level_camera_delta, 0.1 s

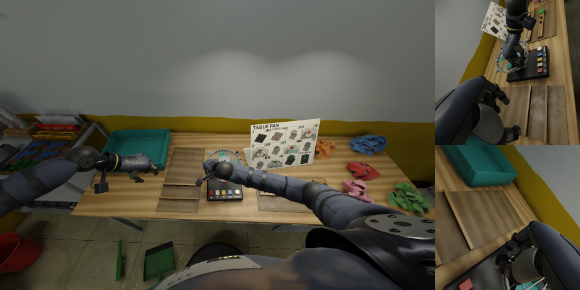R -42 677 356, -2 100 0, -51 -1 86, 1, tips 14 35 124, 20 59 126, 7 44 66, -10 41 59, -21 41 54. L -279 532 273, 0 100 0, -84 0 -55, 26, tips 15 -19 125, 15 -75 125, 6 -43 74, -10 -40 66, -22 -39 59. Camera 823, 0 77 64, 100 0 0

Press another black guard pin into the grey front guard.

R501509499500500500499t503519493i500480492m500500498r500501499l500500499 L500500500500500500499t500500500i501500499m500500499r500500500l500500500
